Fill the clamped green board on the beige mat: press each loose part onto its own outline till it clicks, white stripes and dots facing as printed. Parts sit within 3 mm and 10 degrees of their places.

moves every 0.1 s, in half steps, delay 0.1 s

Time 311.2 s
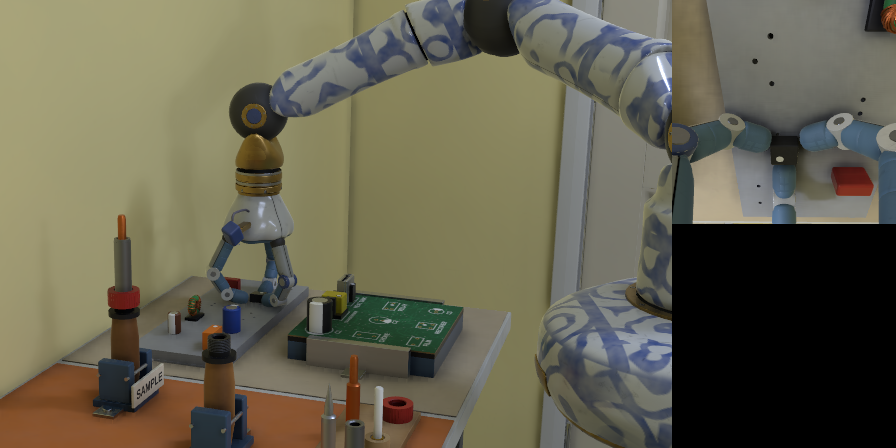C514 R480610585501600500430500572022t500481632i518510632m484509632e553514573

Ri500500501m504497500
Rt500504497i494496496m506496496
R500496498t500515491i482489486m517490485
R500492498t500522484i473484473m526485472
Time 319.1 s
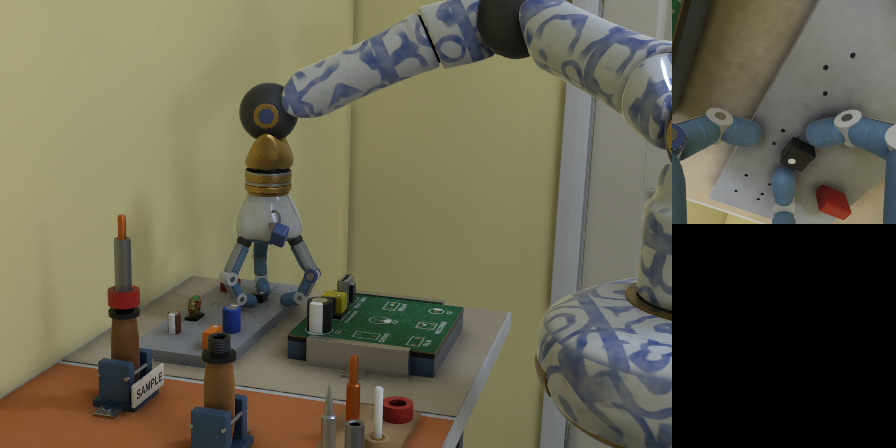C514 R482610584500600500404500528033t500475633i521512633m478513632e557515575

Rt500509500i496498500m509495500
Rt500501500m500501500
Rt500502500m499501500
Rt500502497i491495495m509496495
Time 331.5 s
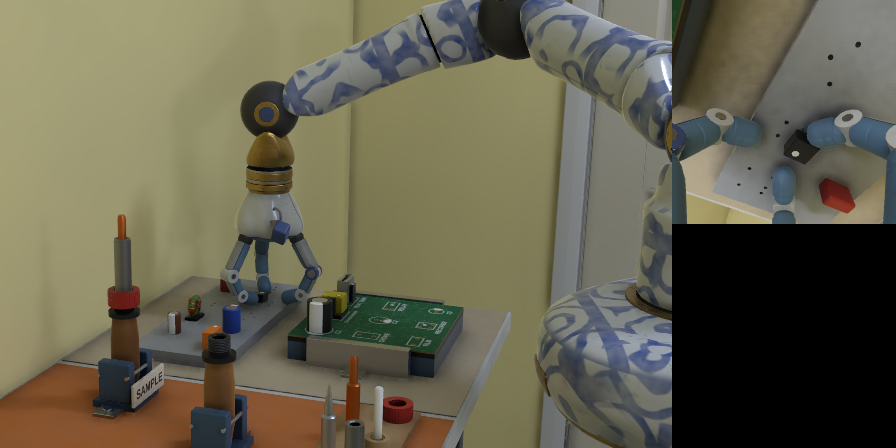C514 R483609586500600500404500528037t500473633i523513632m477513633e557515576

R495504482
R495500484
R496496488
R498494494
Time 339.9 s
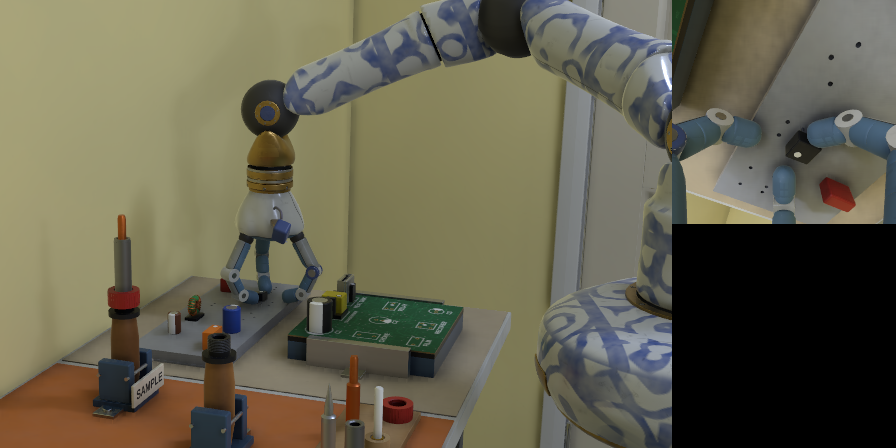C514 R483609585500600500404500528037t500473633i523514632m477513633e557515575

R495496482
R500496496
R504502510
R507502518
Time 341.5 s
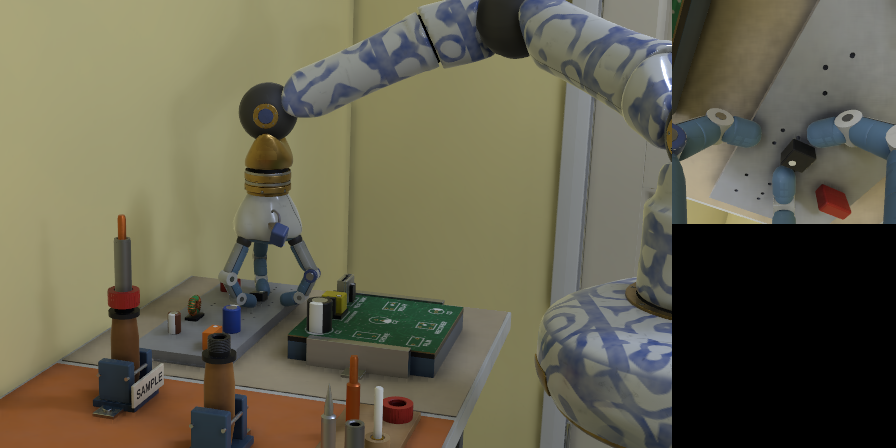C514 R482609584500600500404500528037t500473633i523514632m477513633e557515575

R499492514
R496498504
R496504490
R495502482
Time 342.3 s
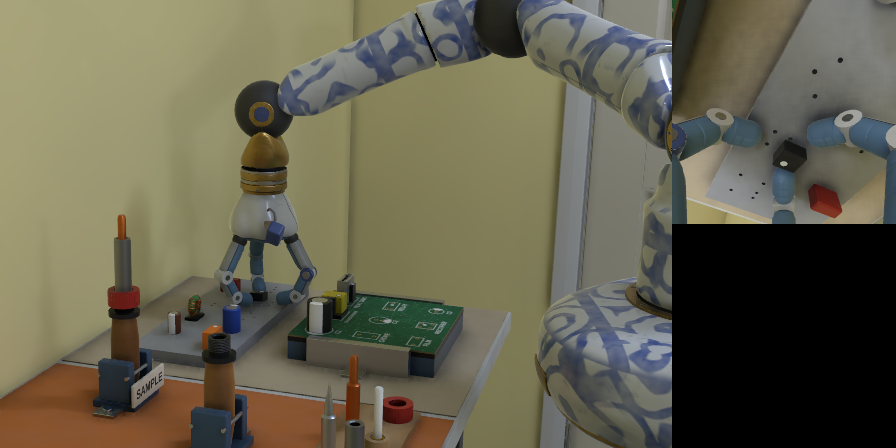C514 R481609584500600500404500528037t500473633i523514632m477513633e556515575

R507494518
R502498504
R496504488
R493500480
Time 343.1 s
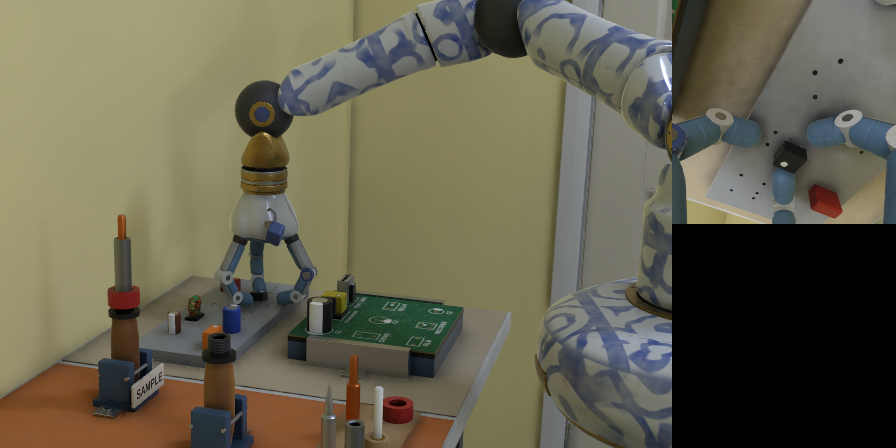C514 R481609584500600500404500528037t500473633i523514632m477513633e556515575

R507496518
R502498504
R498502488
R493500480
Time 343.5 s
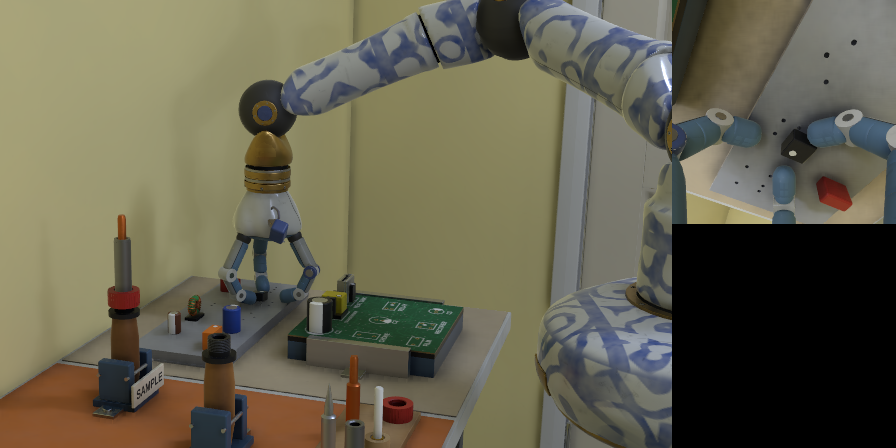C514 R482609585500600500404500528037t500473633i523514633m477513633e556515575

R493496482
R498498496
R504504510
R507502518
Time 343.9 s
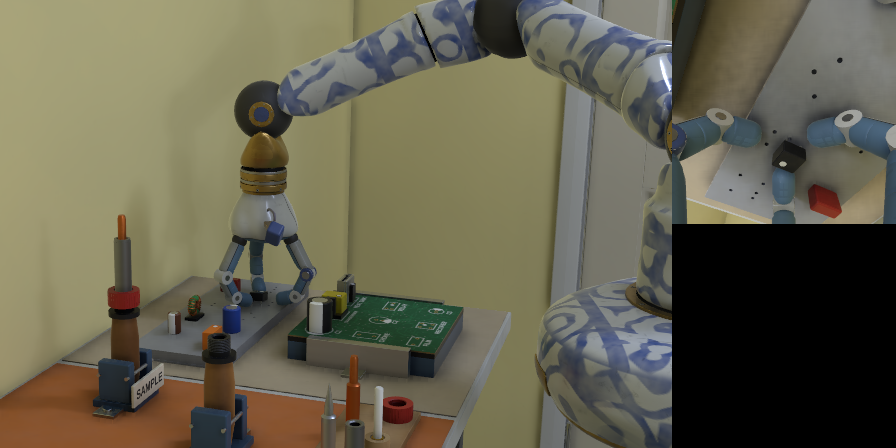C514 R481609584500600500404500528037t500473633i523514632m477513633e556515575

R507496518
R502498504
R496502490
R493500482
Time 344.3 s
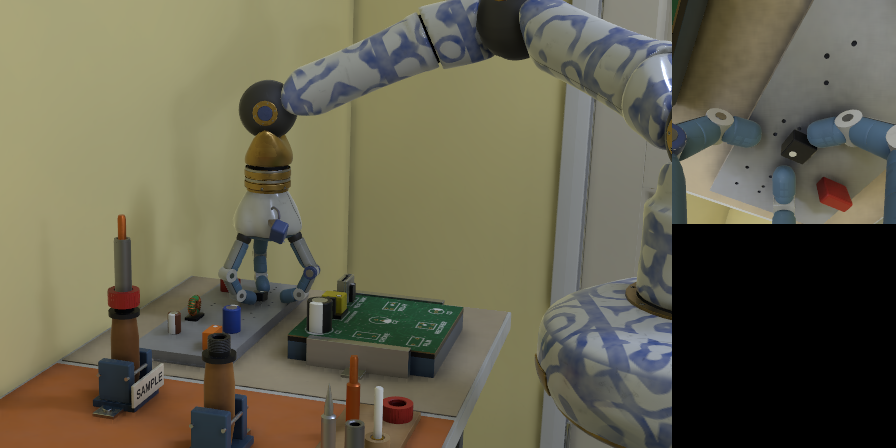C514 R482609585500600500404500528037t500473633i523514632m477513633e556516575

R495496482e492488492
R500498496
R502504510
R505502518
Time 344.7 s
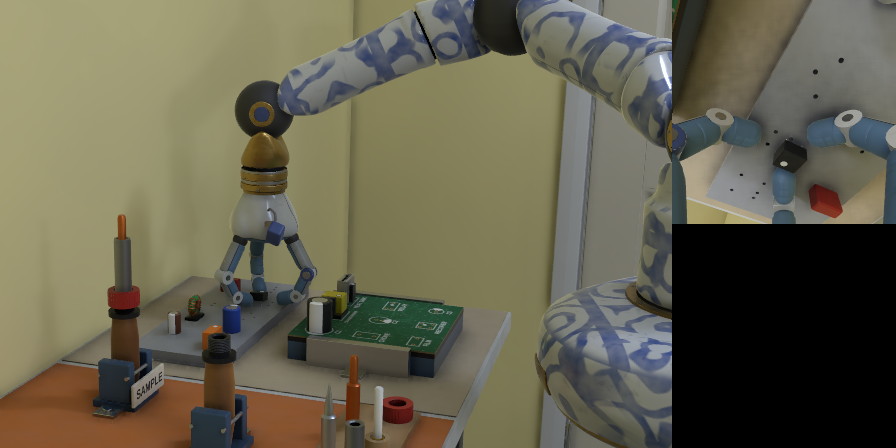C514 R481609584500600500404500528037t500473633i523514632m477513633e555515575

R507496518
R502498504
R498502490
R493500482
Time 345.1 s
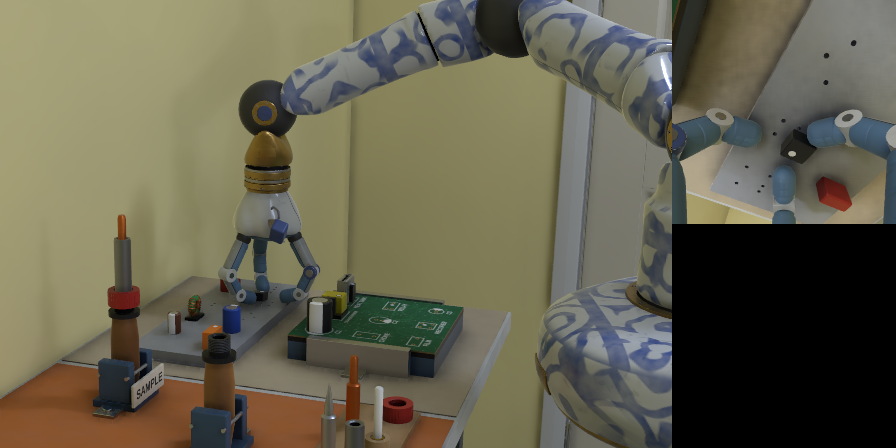C514 R482609585500600500404500528037t500473633i523514632m477513633e556515575

R493496482
R500498494
R504504510
R507502520
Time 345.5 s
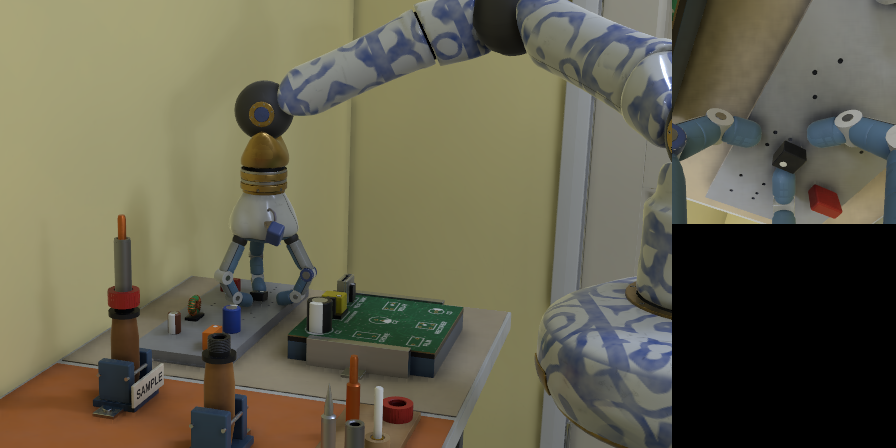C514 R481609584500600500404500528037t500473633i523514632m477513633e556514575

R505496518
R500498504
R498502488
R495500480
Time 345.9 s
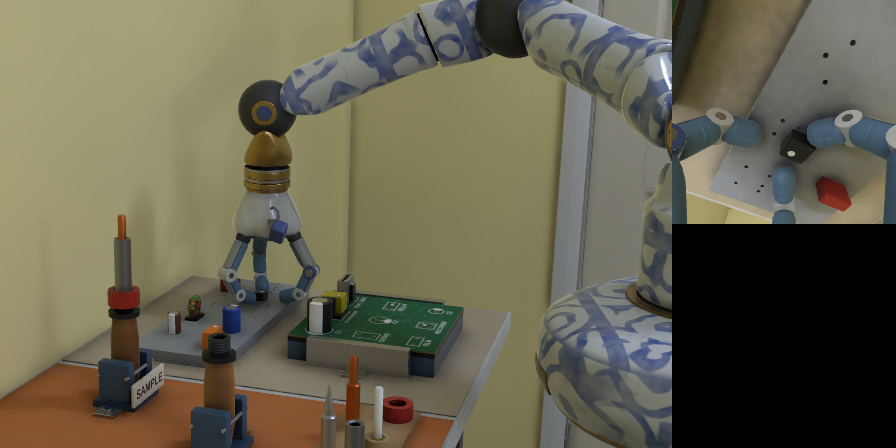C514 R482609585500600500404500528037t500473633i523514632m477513633e556515575

R495494482
R498498496
R502504512
R507502520
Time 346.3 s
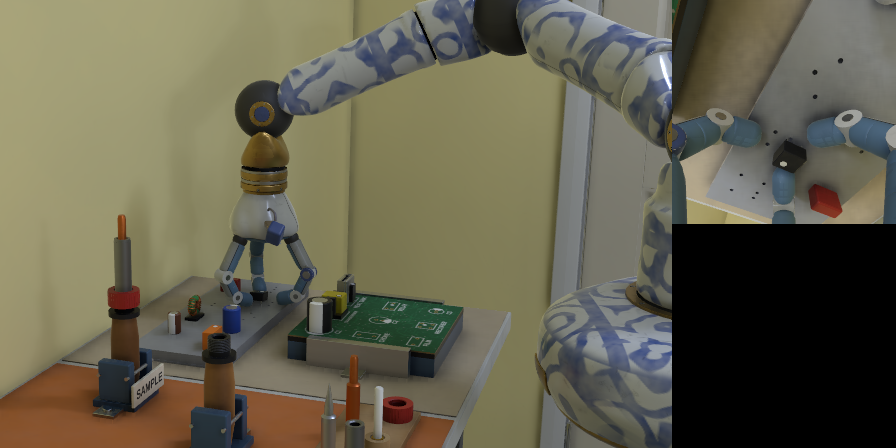C514 R481609584500600500404500528037t500473633i523514632m477513633e555514574

R507496518
R500498504
R496504488
R495502480
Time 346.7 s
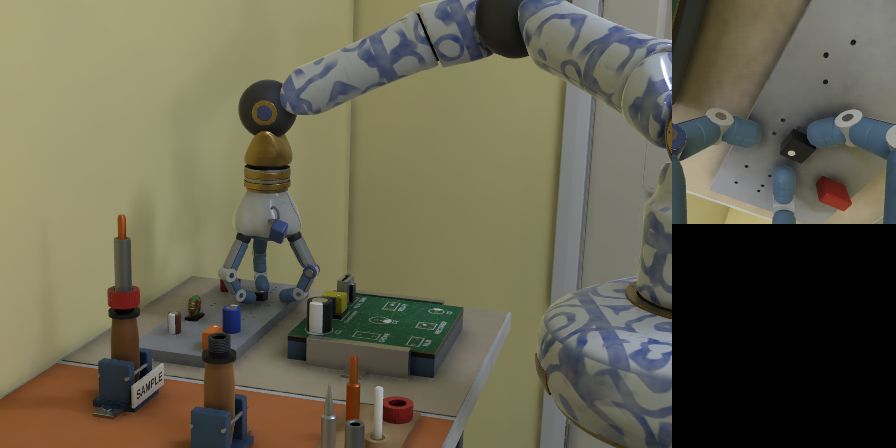C514 R482609585500600500404500528037t500473633i523514632m477513633e556515575

R495494482
R498496496
R502504510
R504506510
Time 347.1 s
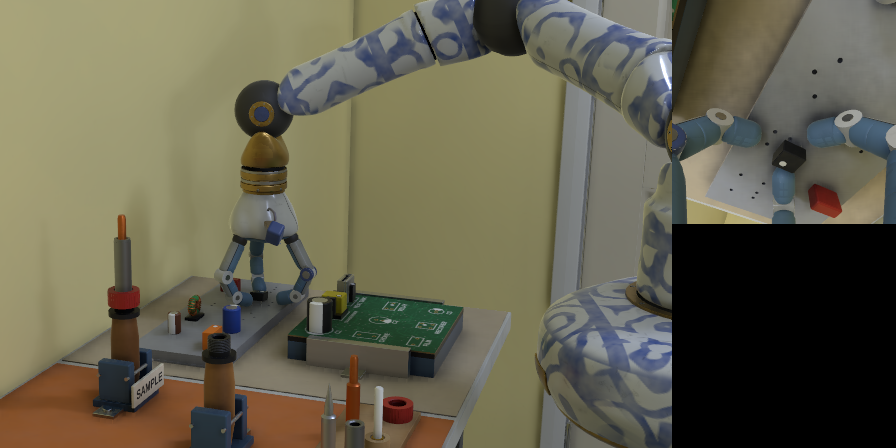C514 R481609584500600500404500528037t500473633i523514632m477513633e555514574

hold
hold
hold
R502500504
R506500508
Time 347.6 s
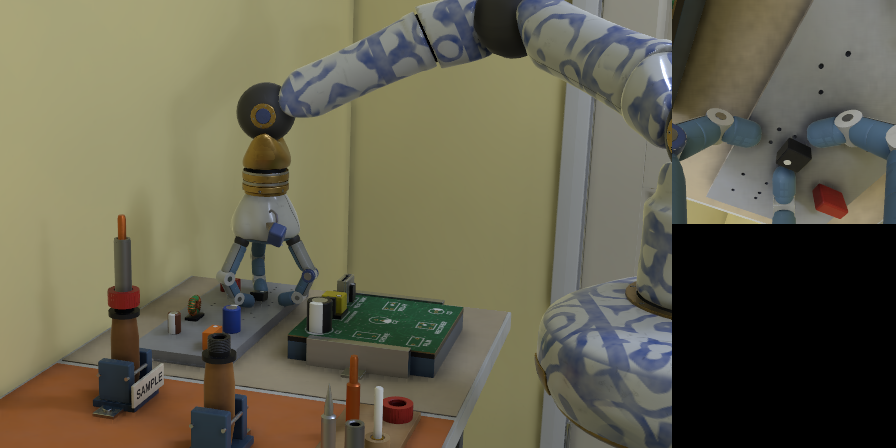C514 R482610584500600500404500528037t500473633i523514632m477513633e556515575

R506494512
R504490510
R500494500
R496502490
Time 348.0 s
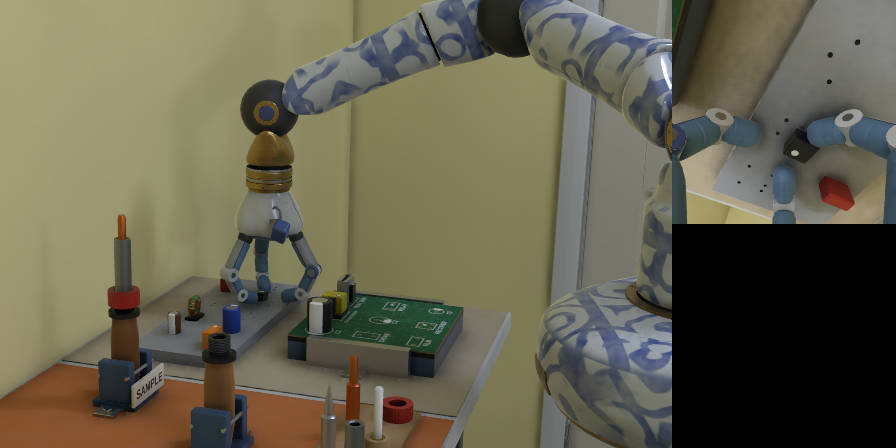C514 R483609586500600500404500528037t500473633i524514633m477513633e557515575

R495506484
R495506484
R496498488
R496492490
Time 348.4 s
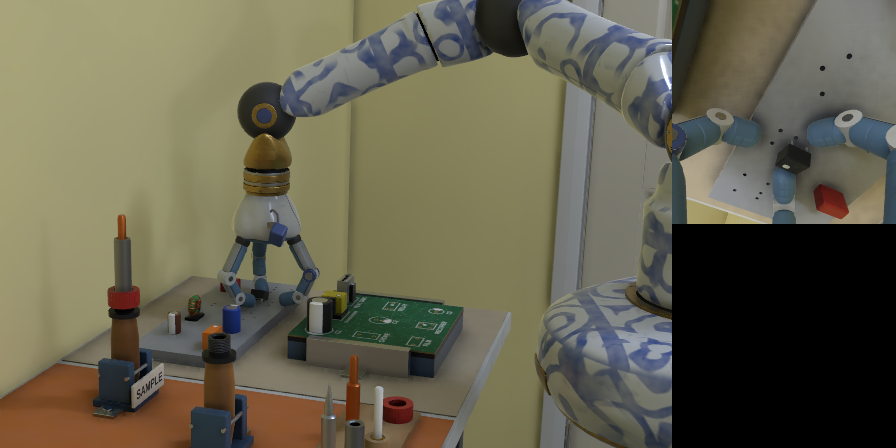C514 R482609584500600500404500528037t500473633i523514632m477513633e556514575

R500494500
R504500510
R505504514m503500498
R505506514
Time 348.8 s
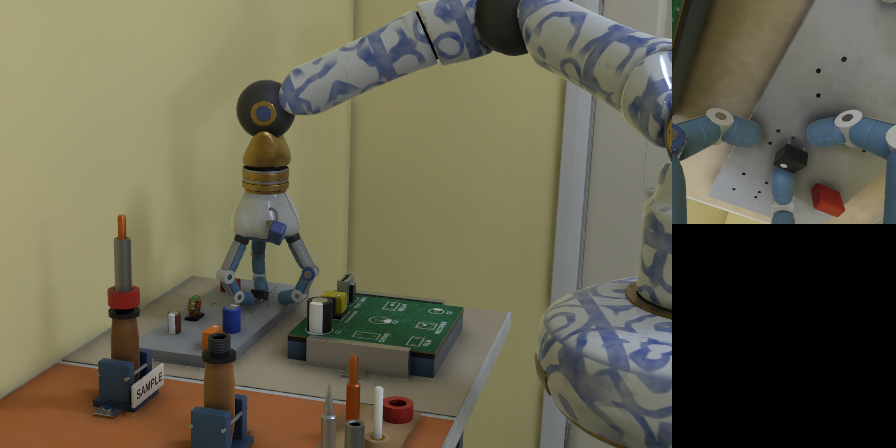C514 R482609584500600500404500528038t500473633i523514632m477513633e556515575

R505498514
R504492510
R500494500
R496502488
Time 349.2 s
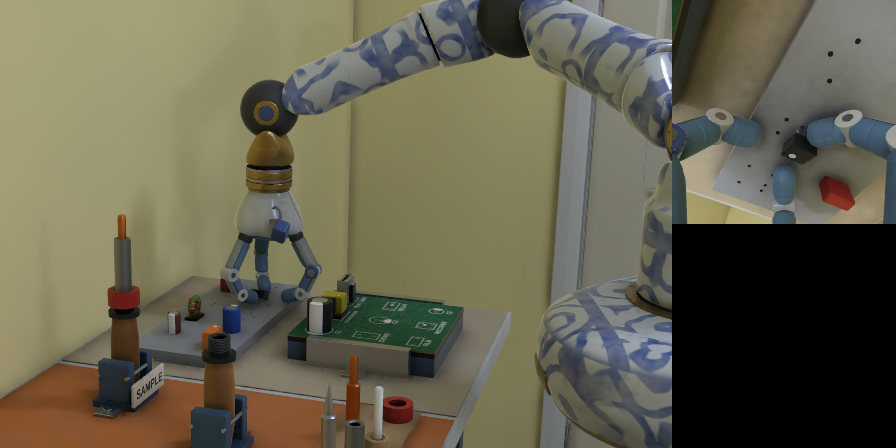C514 R483608586500600500404500528037t500473633i523514632m478513632e557515575

R495506484
R495506486
R496498488
R496492490m500500501
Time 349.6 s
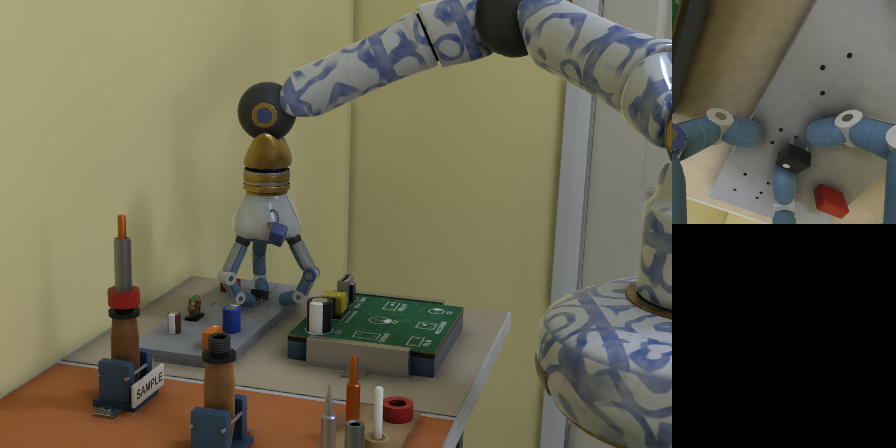C514 R482609584500600500404500528037t500473633i523514632m477513632e556514575

R500494498
R504500510
R505504514m503500499
R505504514m502500499
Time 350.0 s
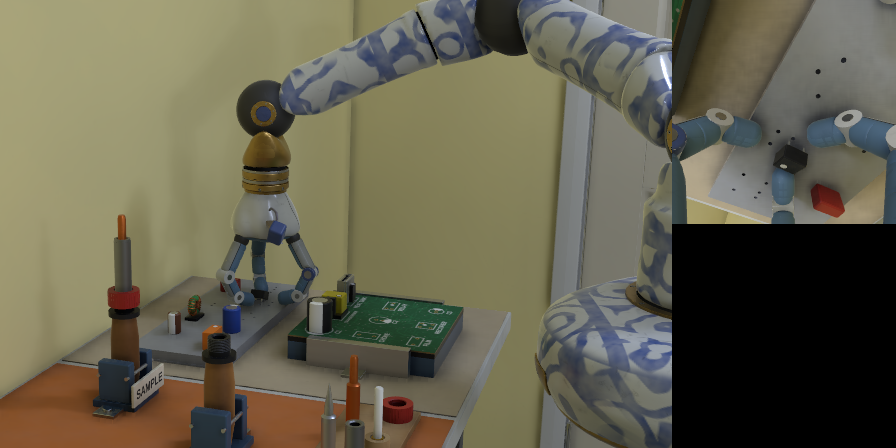C514 R482609584500600500404500528038t500473633i523514632m476513633e556515575

R504498512m500500499
R504492512
R500494500
R496502488
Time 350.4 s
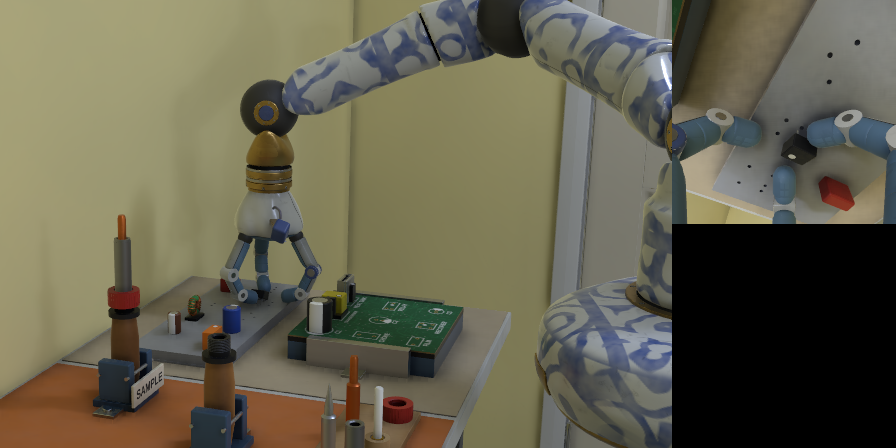C514 R483608587500600500404500528037t500473633i523514632m477513632e557515575

R495506484
R495506486
R496500488
R498494490
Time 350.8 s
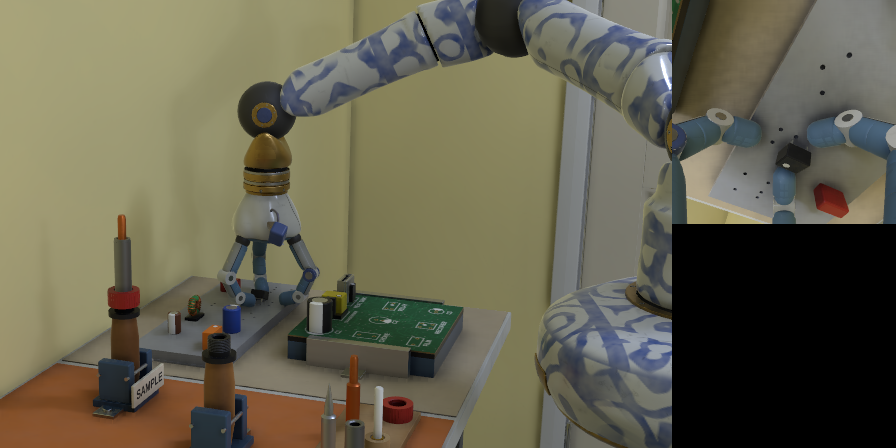C514 R482609584500600500404500528037t500473633i523514632m477513632e556515575

R500494500m501500500
R502498510
R505504514m503499499
R505506514
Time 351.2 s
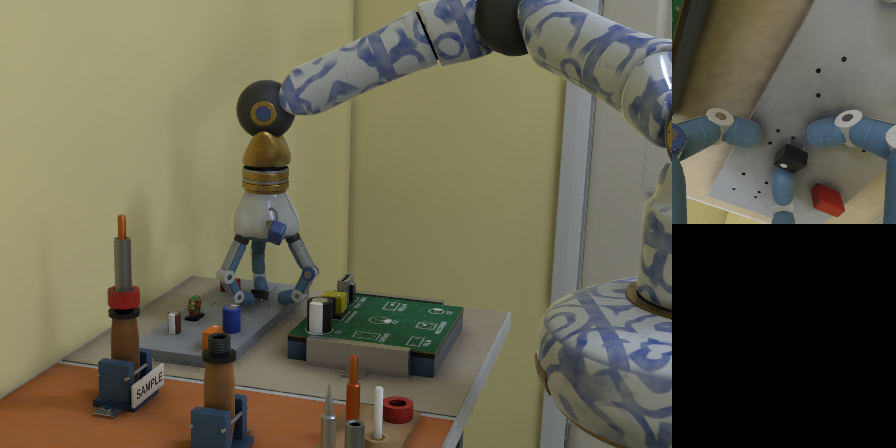C514 R482609584500600500404500528038t500473633i523514632m476514633e556514575

R504498512
R504492510
R500494500
R496500488
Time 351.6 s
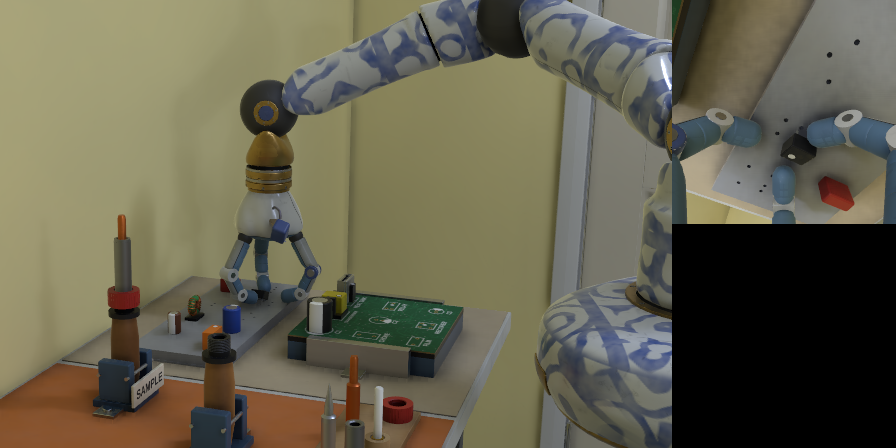C514 R483609586500600500404500528037t500473633i523514632m477513632e557515576

R495506484
R495506486
R496500488
R498494490
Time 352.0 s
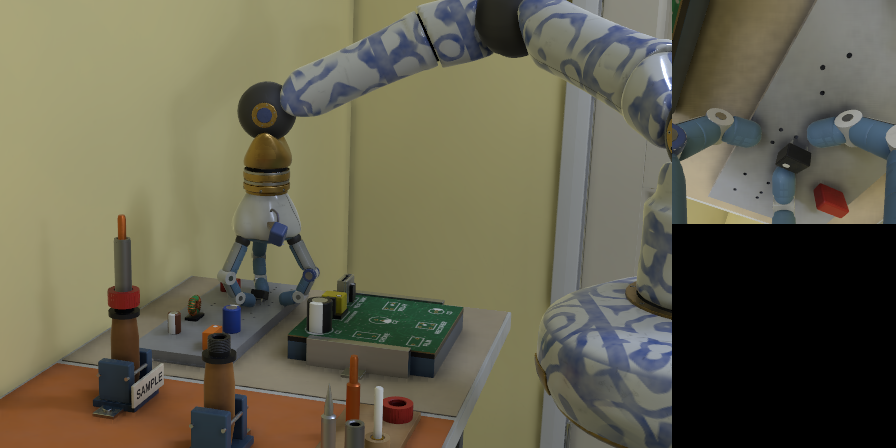C514 R482609584500600500404500528037t500473633i523514632m477513632e556515575

R500494500m501501500
R502500512
R504502512
hold
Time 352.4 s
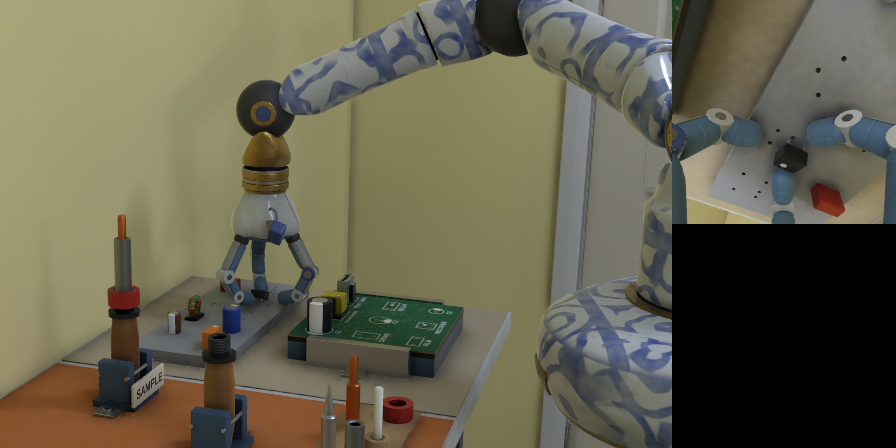C514 R482609584500600500404500528038t500473633i523514632m477514633e556515575

hold
hold
R500502498
R500504494
R498500490
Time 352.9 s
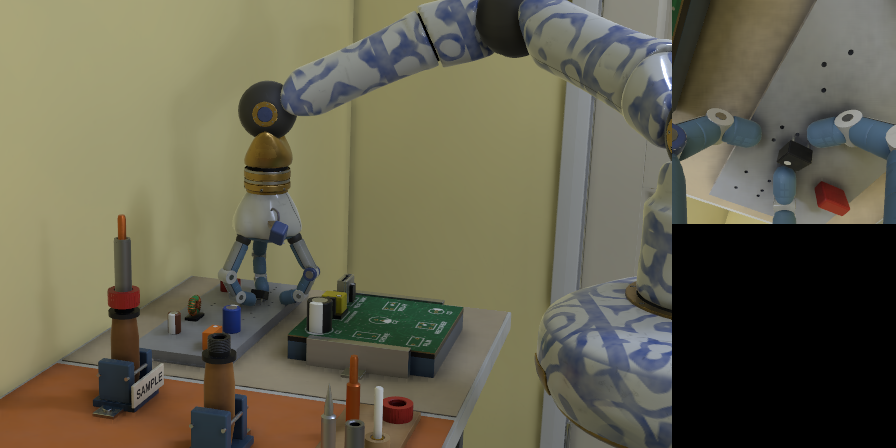C514 R482609584500600500404500528037t500473633i523514632m477514633e556515575

R496494490
R500496498
R502500508
R502502508m502499499
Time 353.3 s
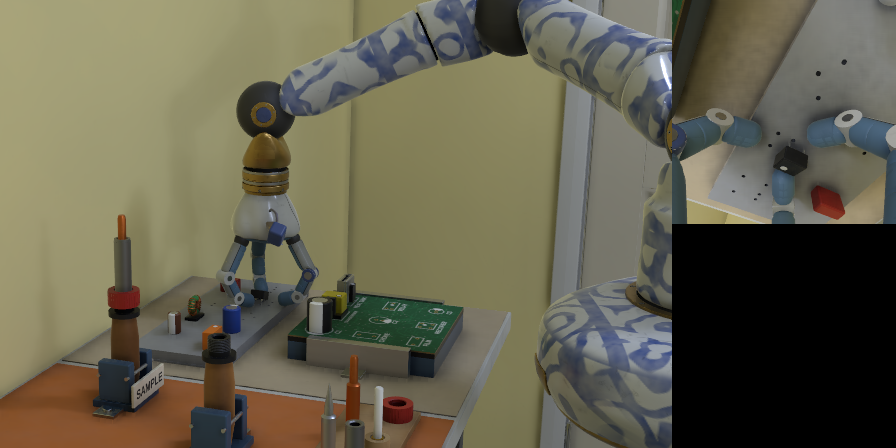C514 R482609583500600500404500528038t500473633i523514632m476514633e556515575

R500504502
R498500492
R498494490
R500494498
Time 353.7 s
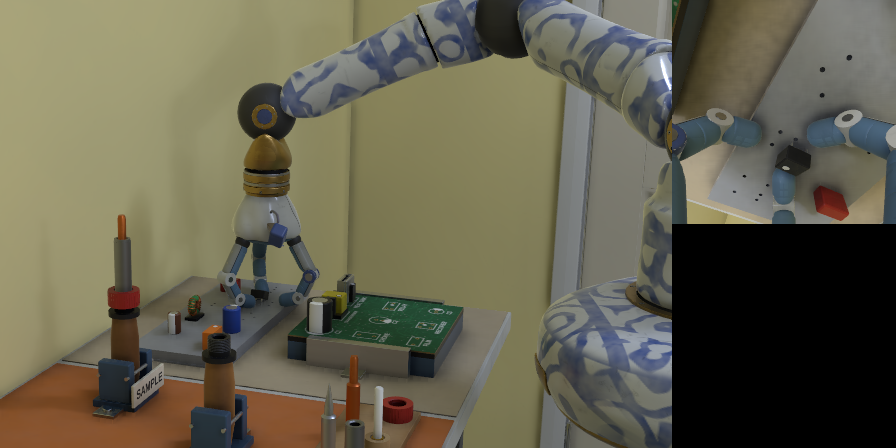C514 R482609583500600500404500528037t500473633i523514632m476513633e556514575

R502500508m501500499
R502504508m502500499
hold
R498498494
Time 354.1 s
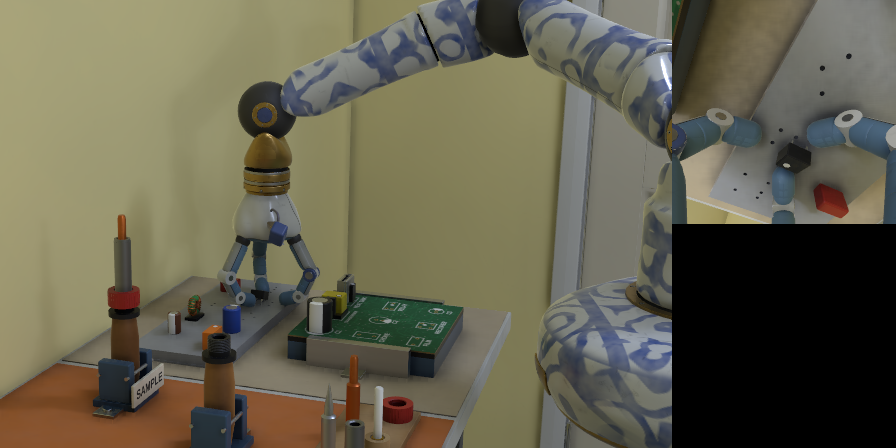C514 R482609584500600500404500528037t500473633i523514632m477513633e556515575

R498494488
R500496498
R502500508
R502504508
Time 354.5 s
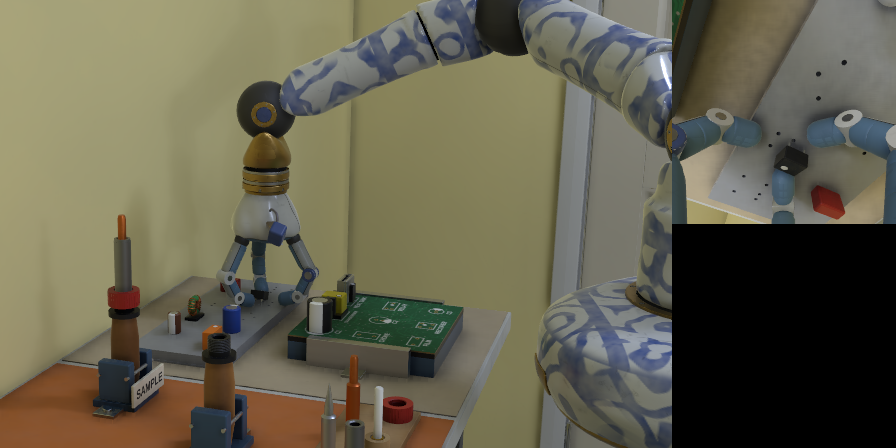C514 R482609584500600500404500528038t500473633i523514632m476513633e556515575

R500504502
R498500494
R498494490
R500496498
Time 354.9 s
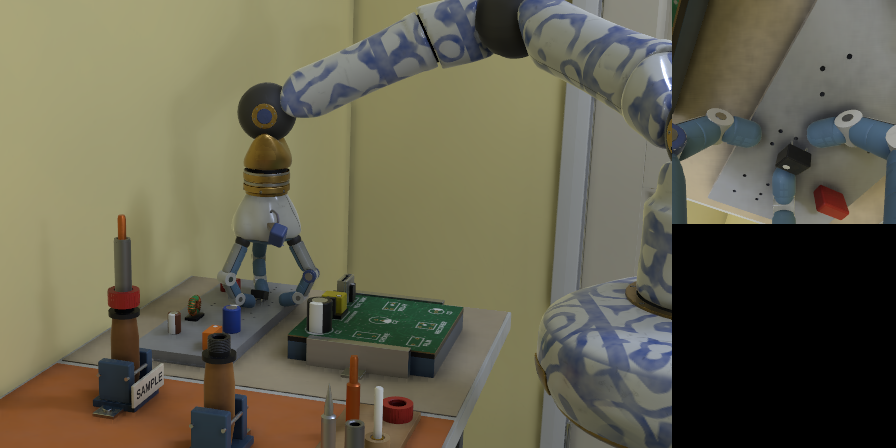C514 R482609584500600500404500528037t500473633i523514632m477513633e556514575

R502500508
hold
R502500504
hold
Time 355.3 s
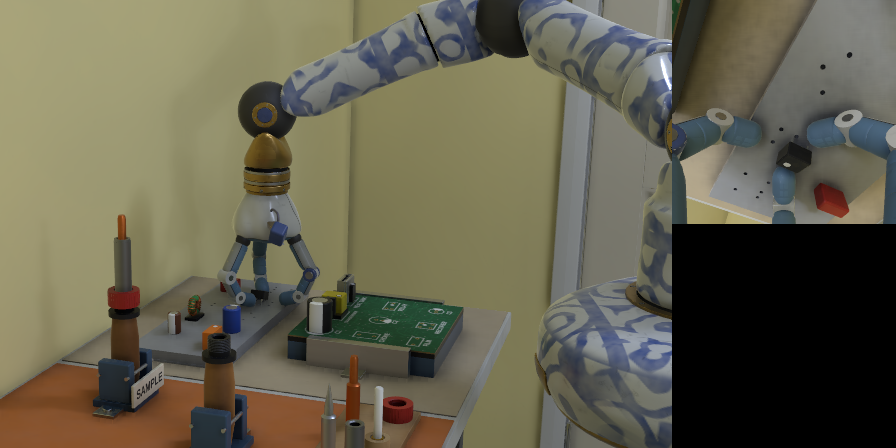C514 R482609584500600500404500528037t500473633i523514632m477513633e556515575

hold
R500498500500504500500
R498498500500510500500
R496500502500520500500
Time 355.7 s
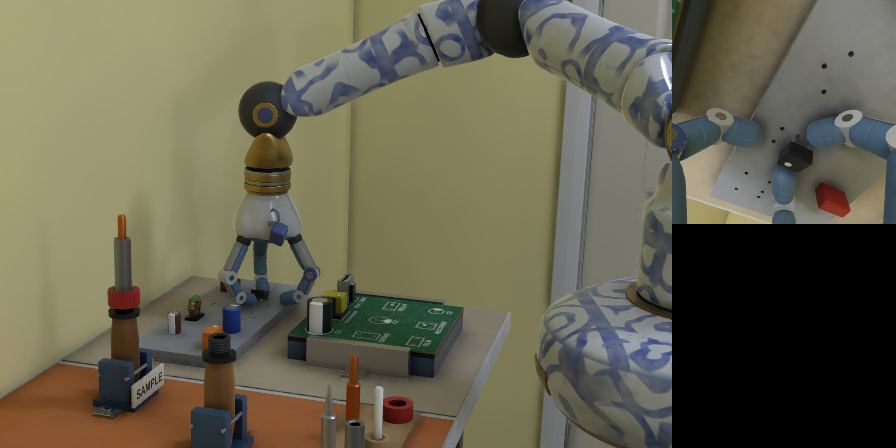C514 R482609584500600500404500529037t500473633i523514632m477513633e556515575

R496500502500526500500
R496500502500532500500
R496500504500536500500
R496500508500536500500
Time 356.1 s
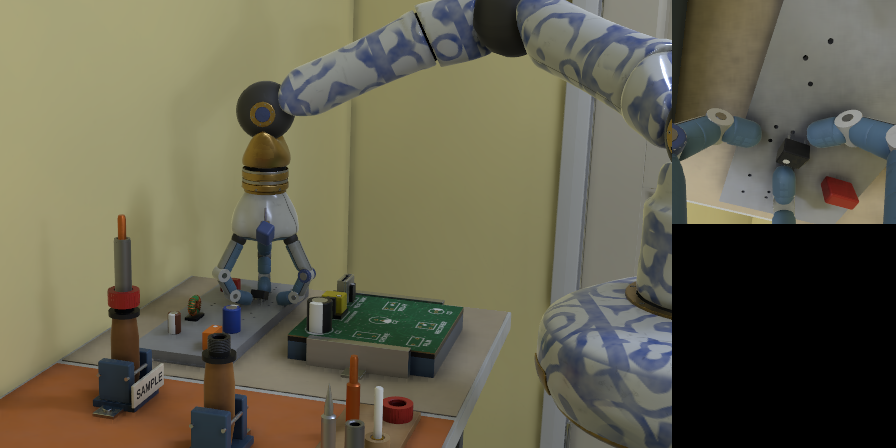C514 R481609585500600500413500549037t500473633i523514632m477513633e555514574

R496500510500534500500
R498502510500532500500
R498502510500526500500
R500500510500516500500
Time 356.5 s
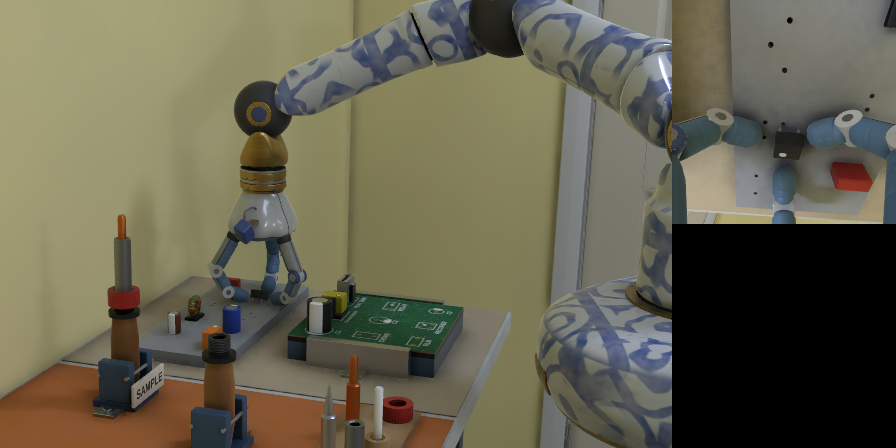C514 R481609587501600500427501568037t500473633i523514632m477513633e554515574

R502500508500508500500
R502500506
R502500504
hold
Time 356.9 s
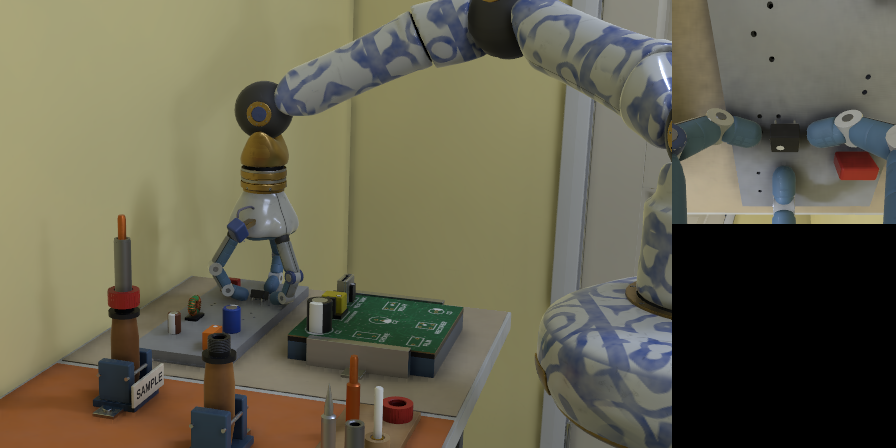C514 R481610588501600500431501572037t500473633i523514632m477513633e554515574

hold
hold
R498500500t500505500i496498500m504498500
hold
Ri496498500m504498500
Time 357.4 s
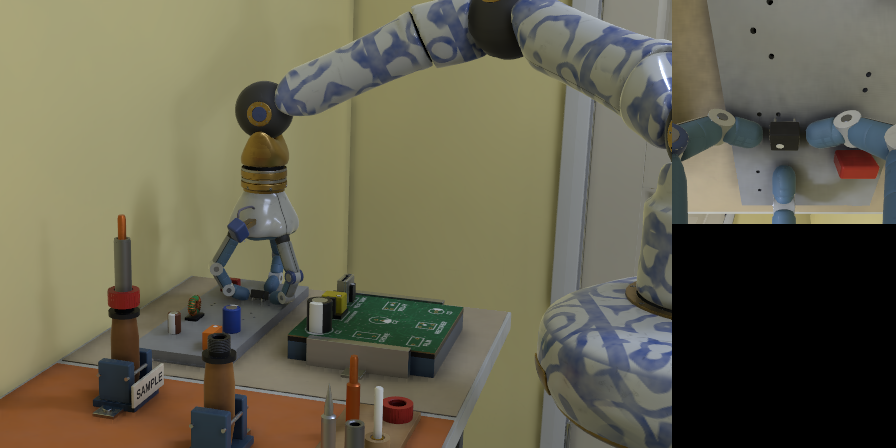C514 R481610589501600500431501572031t500477633i521512632m480512633e554515574

Rt500503500i496497500m504497500
Rt500503500i496497500m504497500
Rt500503500i496497500m504497500
R500498500t500503500i496498500m504498500
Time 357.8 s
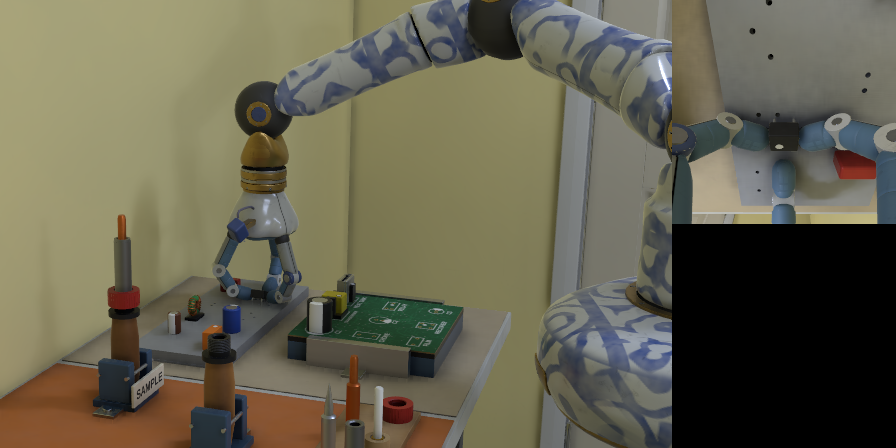C514 R481610589501600500431501572023t500480633i517510633m483509633e554515574

Rt500504500i500501500m504498500
R500498500t500499500m505498500
Ri501500499m504498500
R498496500m504497500
